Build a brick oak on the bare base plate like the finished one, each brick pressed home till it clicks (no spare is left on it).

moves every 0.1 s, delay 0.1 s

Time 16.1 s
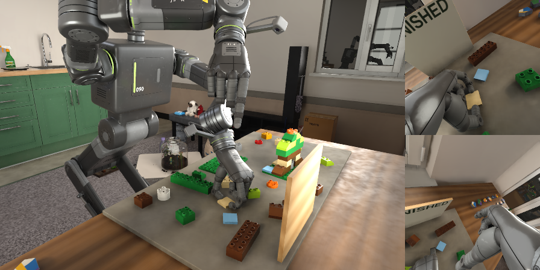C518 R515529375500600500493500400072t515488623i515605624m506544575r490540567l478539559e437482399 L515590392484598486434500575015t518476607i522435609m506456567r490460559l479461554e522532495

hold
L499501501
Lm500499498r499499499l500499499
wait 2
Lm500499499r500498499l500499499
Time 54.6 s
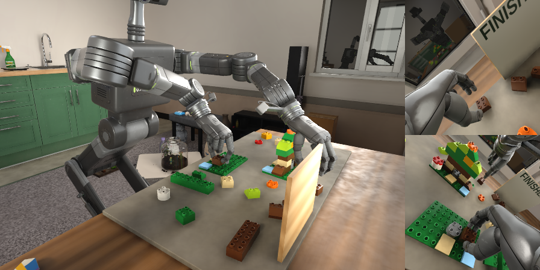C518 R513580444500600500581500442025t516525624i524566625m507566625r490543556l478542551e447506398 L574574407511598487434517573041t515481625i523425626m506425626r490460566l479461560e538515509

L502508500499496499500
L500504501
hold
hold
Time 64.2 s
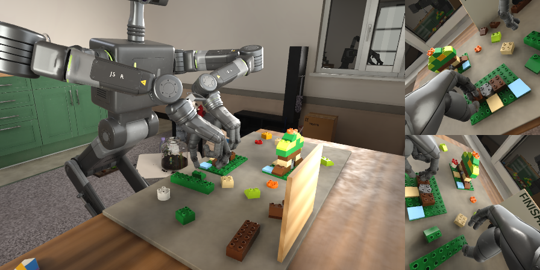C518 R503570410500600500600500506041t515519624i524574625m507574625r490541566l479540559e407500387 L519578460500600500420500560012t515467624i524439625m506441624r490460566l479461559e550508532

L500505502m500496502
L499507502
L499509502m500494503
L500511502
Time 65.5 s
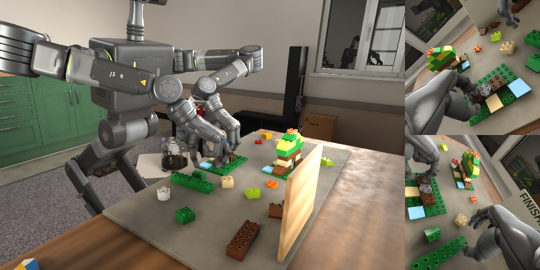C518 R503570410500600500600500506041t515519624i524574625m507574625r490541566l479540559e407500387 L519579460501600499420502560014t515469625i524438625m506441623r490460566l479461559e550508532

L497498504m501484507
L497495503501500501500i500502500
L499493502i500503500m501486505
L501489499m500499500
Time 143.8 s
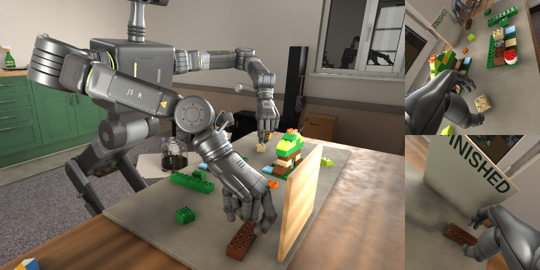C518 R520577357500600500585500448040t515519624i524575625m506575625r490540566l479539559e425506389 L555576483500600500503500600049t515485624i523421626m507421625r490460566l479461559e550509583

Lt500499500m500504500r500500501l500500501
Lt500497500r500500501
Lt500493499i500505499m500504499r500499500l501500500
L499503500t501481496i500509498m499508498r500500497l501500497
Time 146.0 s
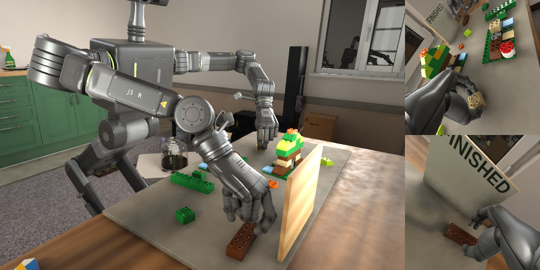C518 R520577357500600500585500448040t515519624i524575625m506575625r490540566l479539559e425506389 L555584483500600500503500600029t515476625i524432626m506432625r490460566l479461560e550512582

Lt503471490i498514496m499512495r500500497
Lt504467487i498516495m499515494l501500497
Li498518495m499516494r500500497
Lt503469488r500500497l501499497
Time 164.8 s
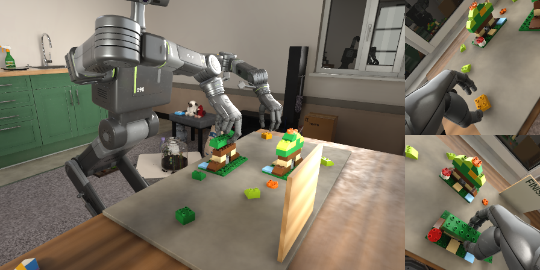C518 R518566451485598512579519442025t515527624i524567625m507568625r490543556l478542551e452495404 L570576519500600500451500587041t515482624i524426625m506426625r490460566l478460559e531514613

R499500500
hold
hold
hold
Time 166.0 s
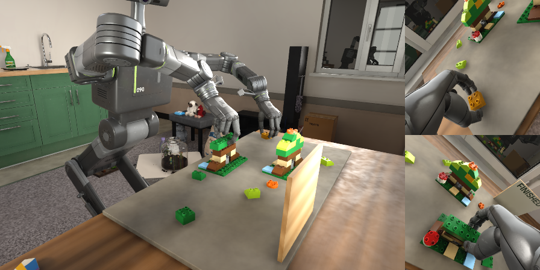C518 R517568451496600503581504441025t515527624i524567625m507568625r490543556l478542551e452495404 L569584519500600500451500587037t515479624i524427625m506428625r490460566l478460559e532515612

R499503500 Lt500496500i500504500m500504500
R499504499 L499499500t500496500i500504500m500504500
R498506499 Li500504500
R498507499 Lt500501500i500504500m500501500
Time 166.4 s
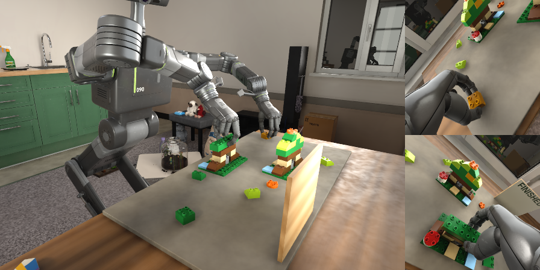C518 R518569451497600503581504441025t515527624i524567625m507567625r490543556l478542551e453496404 L569584520500600500451500587029t515476624i524432625m506432625r490460566l478460559e533515612

R498507499 Lt501489498i499504499m500504499r500500499
Lt502476492i498509497m500510496r500500497l501500498
Lt504466487i498514495m500514494
Lt503468488i498515495r500500497l501499497
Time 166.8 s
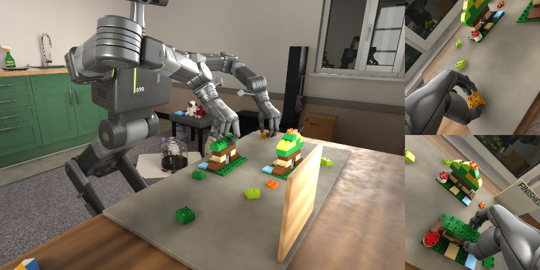C518 R518569451497600503581504441025t515527624i524567625m507567625r490543556l478542551e453496403 L569585520500600500451500587026t515473624i523432625m506432625r490460564l479460557e533515612

Li498517495m499516494r500500497
Lr500500497l500500498
Lr500500497l500500498
hold
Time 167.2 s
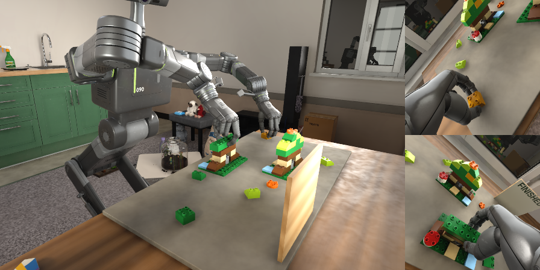C518 R518569451497600503581504441025t515527624i524567625m507567625r490543556l478542551e453496403 L569585520500600500451500587026t515473624i523433625m506433625r490460560l479460554e533515612

Li499516495r500499497l500499498
hold
L500499499
Lr500499498l500499498
hold
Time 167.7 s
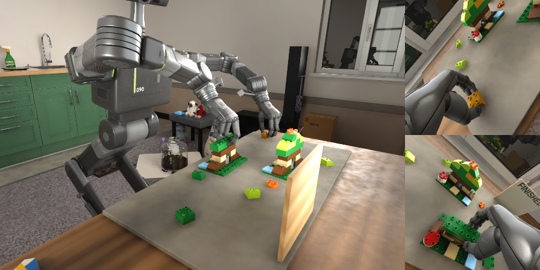C518 R518569451497600503581504441025t515527624i524567625m507567625r490543556l478542551e453496403 L569585520500600500451500587026t515473624i524433625m506433625r490458557l478458552e533515612

R498506499t502516496i499492498m499492497
R498504500t500501500i500499500m500499500 Lr499499499
R499502500t500499500i500501500m500501500
R498501500t500499500i500502500m500502500
R498497500t500499500i500502500m500502500
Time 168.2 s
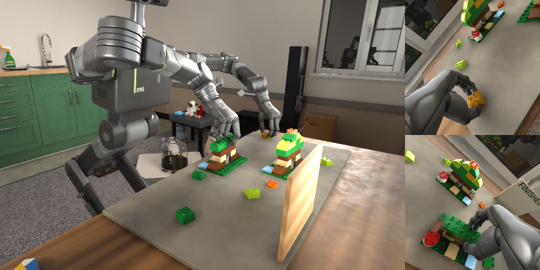C518 R518569451497600503581504441030t515524624i524569625m507569625r490543556l478542551e453496404 L570585519500600500451500587026t515473624i524433625m506433625r490458556l478458551e533515612

R498492500t500498500i500503500m500503500
R498486500500500499500t500497500i500503500m500503500
R498482501t500497500i500502500m500502500r500499501l500499501e497489501
R497483502499500499500t500505500i500495500m499496500r500498510l501498509e498488502
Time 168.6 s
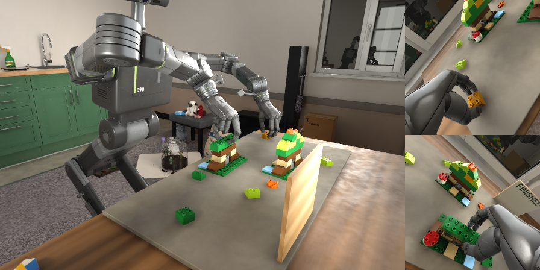C518 R517565451497600503581504441036t515522624i524572625m507572625r490542556l478541551e452494403 L570585519500600500451500587026t515473624i524433625m506433625r490458556l478458551e533515612

R495490503499500499500t500505500i500495500m499490500l501498509e500492503
R493495504499500498500i500495500m499494500r500499508
R493498505t500504500i500495500m500496500
R494499504499500499500i500495500m500498500
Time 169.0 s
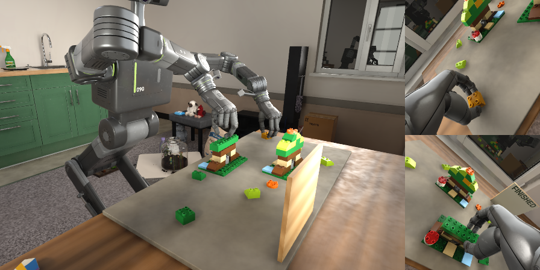C518 R516562452499600501581502441023t515527624i524566625m506565625r490540566l479539560e451491404 L570585519500600500451500587026t515473624i524433625m506433625r490458556l478458551e533515612

R495500503499500499500t500503500
R497502502499500499500t501500500i500499500m500500501
R498502501t501505499i499497499m500498499r500500499l500500499
R498502500t500501500i500499500m500499500r501500500l500499500
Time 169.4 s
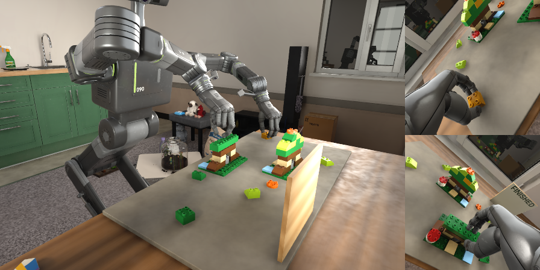C518 R515563453500600500581500441018t516530624i524562625m506563625r490540566l479539560e452492405 L570585519500600500451500587026t515473624i524433625m506433625r490458556l478458551e533515612

R498502499t500503499i500498499m500498499r500500499l500500499
R499503499t500507498i500497499m500496499r500500498l500500498
R499505500t499500500i500501500m500500501r499500500l501500500
R499506500t500503500i500499500m500499500r500500499l501500500
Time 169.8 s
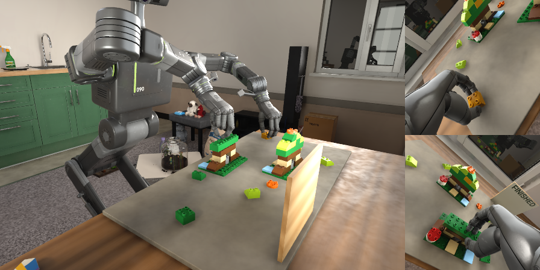C518 R515564453500600500581500441009t516535623i523559624m506559624r490540565l479539558e452492404 L570585519500600500451500587026t515473624i524433625m506433625r490458556l478458551e533515612

R497508500t500505499i500498500m500498500r500500497l500501498
R497511500t500498501i500502501m500504502r500500501l500500501
R496512500m500506503
R496514500i501506502m501508505r500500502l500500502
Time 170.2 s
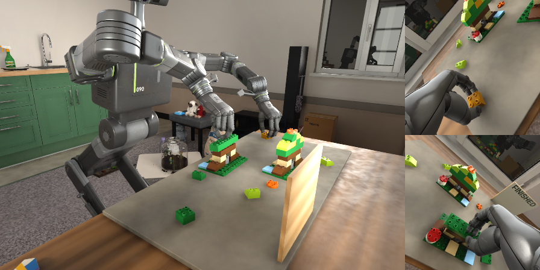C518 R515565453502600499581498441008t515534624i523557624m506557622r490540565l479539559e452494404 L569585520500600500451500587026t515473624i524433625m506433625r490458556l478458551e533515612

R496516499i501507502m501509505r500500501
R497517499i501508502m501510506
Rt500499500i501510502m501511506
Ri501511503m501513508
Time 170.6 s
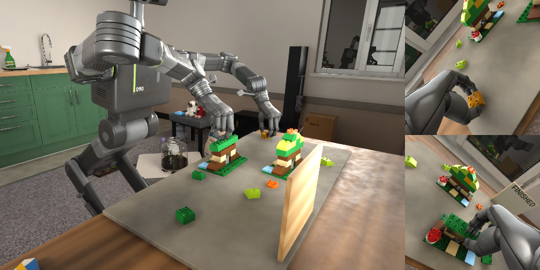C518 R515565453503600499581497441010t515531624i523557623m506557621r490540566l478539559e453494404 L569585520500600500451500587026t515473624i524433625m506433625r490458556l478458551e533515612

Ri502512503m501514508
Ri502513504m501515509
R497517499i502514504m501517509
R497519498i502515504m501518510
R497521498i502516503m502519510
R497522498i502516503m502519510
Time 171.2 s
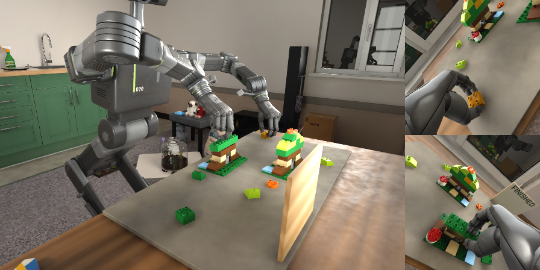C518 R515565453503600498581497441012t515531624i523558624m506558622r490540566l478539559e453494404 L569584520500600499451501587026t515473624i524433625m506433625r490458556l478458551e533515612

Ri502517503m502520510
Ri503518504
Ri503519504
Ri503519504m502520510
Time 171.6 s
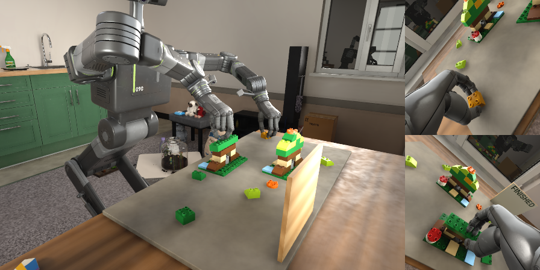C518 R515566453503600498581496441014t515531624i523561625m506560622r490540566l478539559e453494404 L569584520500600500451500587026t515473624i524433625m506433625r490458556l478458551e533515611

Ri503518503
R496518499m501519509
R495510501e501501500
R495503502e501496502
R496498503
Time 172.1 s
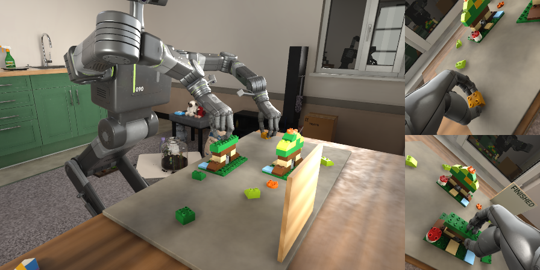C518 R514565454502600498581497441019t515531624i524567627m507564625r490540566l478539559e453493405 L569585520500600500451500587026t515473624i524433625m506433625r490458556l478458551e533515612

R498496501i501509501m501513506
R503495498i500498500m500510504
R506495495i498488498m500498499
R506496494i498487497m500493497
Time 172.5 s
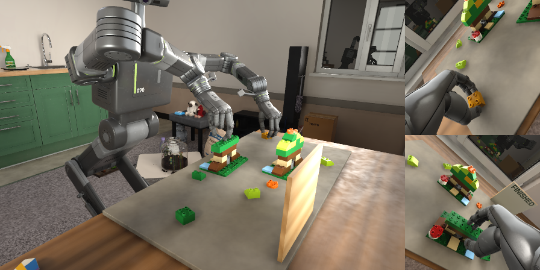C518 R514563454500600500581500441029t515531624i526574628m507576631r490540566l478539559e452491405 L570585519500600500451500587026t515473624i524433625m506433625r490458556l478458551e533515612

R504499495i498491498m500490496
R502502498m499491496
R500505499i500498500
R498507500
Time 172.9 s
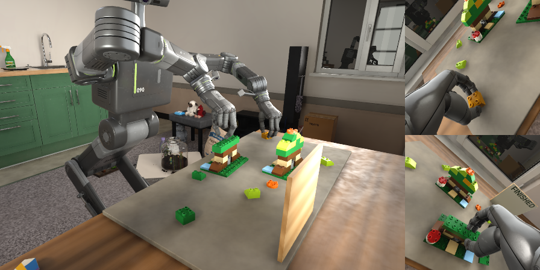C518 R516563452500600500581500441018t515531624i523563625m506564626r490540566l478539559e452492404 L570584519500600500451500587026t515473624i524433625m506433625r490458556l478458551e533515612

R498508499
R498509499
R498510499
R497513500
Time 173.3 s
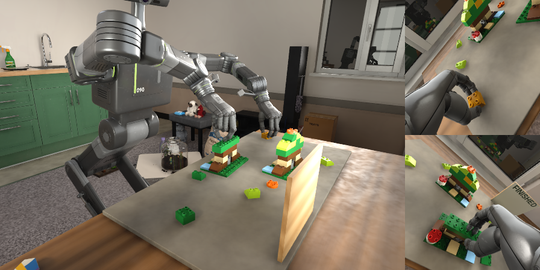C518 R516565452501600500581499441015t515531624i524561625m506562624r490540566l478539559e452494404 L570584519500600500451500587026t515473624i524433625m506433625r490458556l478458551e533515612

R496514500i500503501m501501502
R496514500
Ri500505501m501503503
Ri501506502m501503504
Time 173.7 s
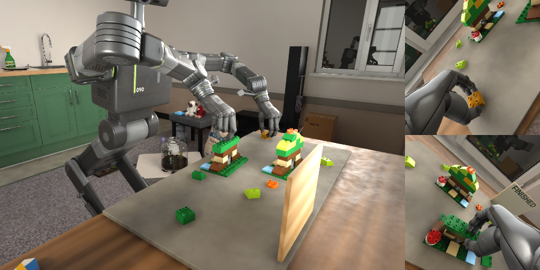C518 R516566452503600499581497441013t515531624i523559624m506560623r490540566l478539559e453494404 L569585520500600500451500587026t515473624i524433625m506433625r490458556l478458551e533515612

Ri501507502m501504504
Ri501508502
R496515500m501505505
R496518500i501509502
Ri501510503m500506506
Ri501511503 Lt502469488
Ri501512503m501507506
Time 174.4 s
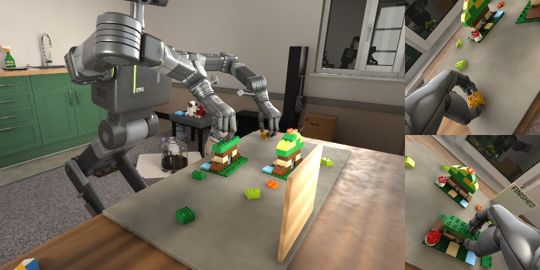C518 R516566452503600498581496441013t515531624i523559624m506560623r490540566l478539559e453495404 L569584520500600500451501587026t515473624i524433625m506433625r490458556l478458551e533515612

Rm501508506
Ri502513503m501508507
R496519500m501509507
R496521500i502514503
R496523499i502514503m501510507e503508500
Ri502515503
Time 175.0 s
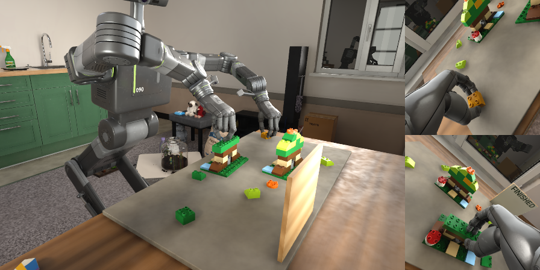C518 R516566452504600498581496441013t515531624i523559624m506560624r490540566l478539559e453494404 L569584520500600500451501587026t514473624i524433625m506433625r490458556l478458551e533515612

Ri502516503m501511507
hold
Ri502517503
R496522500
R495515501i503518504m501512508
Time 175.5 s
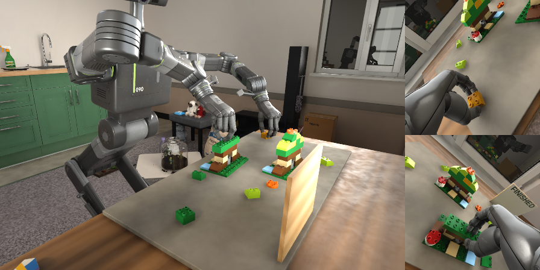C518 R516566452504600498581495441014t515531624i523560624m506561624r490540566l478539559e453494404 L569584520500600500451500587026t514473624i524433625m506433625r490458556l478458551e533515612

R494506503i503519504
R494500504
R494496504t500499500i502515501m501509504
R496492503t500493500i501518499m500512501
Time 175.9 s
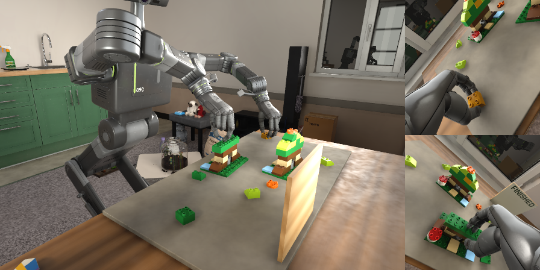C518 R514564453501600499581499441025t515531624i525572628m507570631r490540566l478539559e453492405 L569585519500600500451500587026t514473624i524433625m506433625r490458556l478458551e533515612

R498490501t500488500i500515498m500516498
R501490498i498499498m499507496
R503493496500499500500i498492499m499498496
R506496495500498500500i499491499m500493497
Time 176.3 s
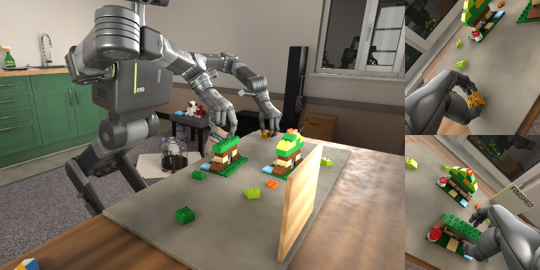C518 R515561453500600500581500441045t515520624i524580626m506580627r490540566l478539559e451491404 L570584519500600500451500587026t514473624i524433625m506433625r490458556l478458551e533515612

R507498494500497500500 L499500500
R506501494500497500500i500498500m500497499
R505503494e499500499
R504504496
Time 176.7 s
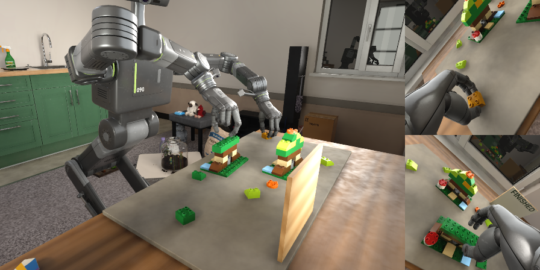C518 R518561451500600500583500444041t515519624i524575625m506575625r490540566l478539559e451491403 L570585519500600500451500587026t514473624i524433625m506433625r490458556l478458551e533515612

R502504498500499500500
R500506500
R499508500
R499510500
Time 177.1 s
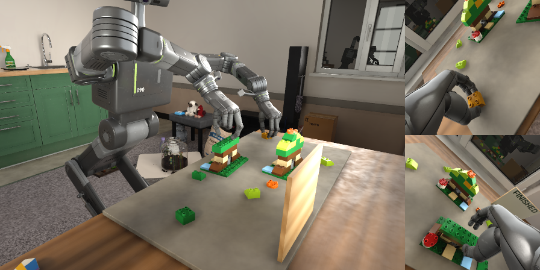C518 R519563450500600500583500445040t515519624i524575626m506575625r490540566l478539559e451492403 L570585520500600500451500587026t514473624i524433625m506433625r490458556l478458551e532515612

R499511499
R499510499
R499508500
R499505500
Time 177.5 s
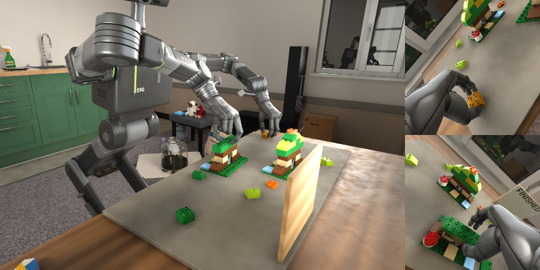C518 R519568450500600500583500445040t515519624i524575626m506575625r490540566l478539559e452495403 L570585519500600500451500587026t514473624i524433625m506433625r490458556l478458551e532515612

hold
hold
Rt500501500i500498500m500498500 Lt504469488i498516495
Rt500504500i500494500m500495500
Rm500495500
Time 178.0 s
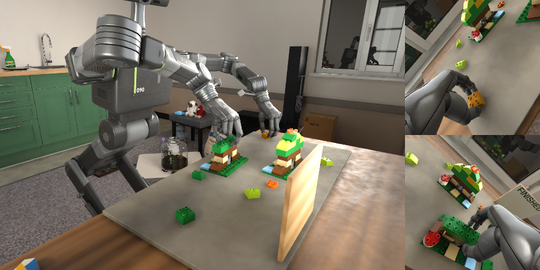C518 R519568450500600500583500445037t515520624i524573626m506573625r490540566l478539559e452496403 L570585519500600500451500587026t515473624i524433625m506433625r490458556l478458551e532515612

Rt500504500i500494500m500495500
Rt500504500i500499500m500495500
Rm500495500
Rt500501500i500497500m500499500
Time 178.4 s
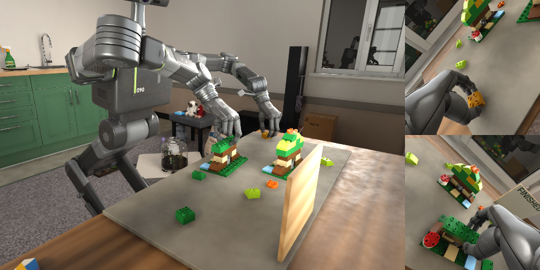C518 R519568450500600500583500445030t515524624i524569626m506568626r490540566l478539559e452496403 L570585519500600500451500587026t515473624i524433625m506433625r490458556l478458551e532515612

R498500500t501514497i499490498m500493497r500500498l501500499
Rt502526491i498485495m499487494r500500497l501500497
Rt503533488i498483494m499484493
R499499500r500500497l501500497
Ri498482495m500484494r500500497l500500498
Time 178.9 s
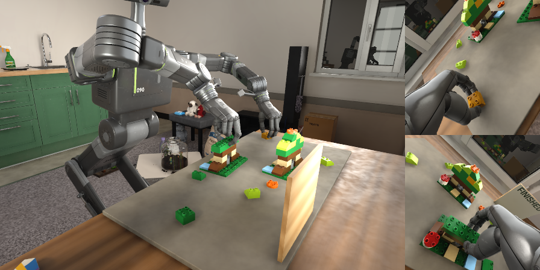C518 R519568450500600500583500445025t515526624i524567625m506567625r490540563l479539557e452496403 L570585519500600500451500587026t515473624i524433625m506433625r490458556l478458551e532515612

R499498500t503532488l500500498
R499497500r500500497l500500498
R499496500
Ri497483494r500501497l500501498
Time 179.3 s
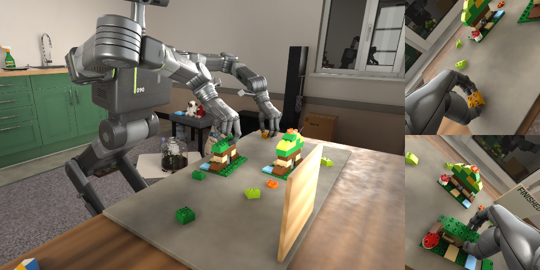C518 R519568450500600500583500445025t515526624i524566626m507567625r490540560l479540554e452495403 L570585519500600500451500587026t515473624i524433625m506433625r490458556l478458551e532515612

hold
hold
R499500500t504533487r500501499l500501498
R499501500
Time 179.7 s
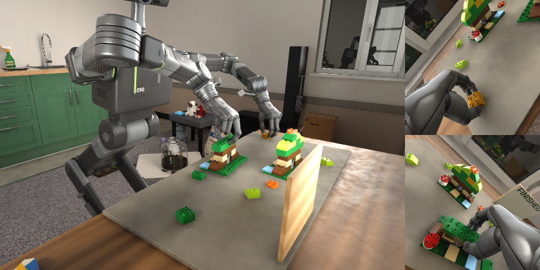C518 R519568450500600500583500445025t515526624i523566626m507566625r490541558l478541553e452495403 L570585519500600500451500587026t515473624i524433625m506433625r490458556l478458551e532515612

R499501500
R499501499t503525492i499487496m499488495r500501499
Rt501509498i500496499m500496499r499500500
Rt500499500i500501500m500501500r500499500l500500501
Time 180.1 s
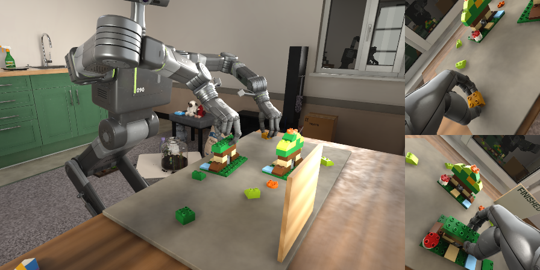C518 R519568450500600500583500445026t515525624i524566626m507567625r490542557l478541551e452496403 L570585520500600500451500587026t515473624i524433625m506433625r490458556l478458551e532515612

Rt500499500i499501500m500501500r500499501
Rt500499500i499502500m500502500
Rt500498500i500502500m500502500
Rt500495500i500506500m500506500r500500501l500499501
Rt500494500i500506500m500506500r500500504
